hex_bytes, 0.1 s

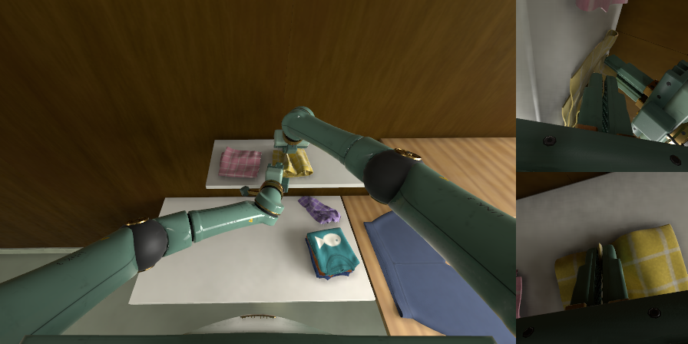R 107 514 578, -2 88 47, 100 2 0, 4. L 71 512 485, 23 24 94, 1 -97 24, 3. Base. Head 0 48. Camera 1696, 0 74 67, 100 0 0

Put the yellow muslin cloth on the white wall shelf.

7FC80680F800800800FFF800800800800800800F88800800800800800
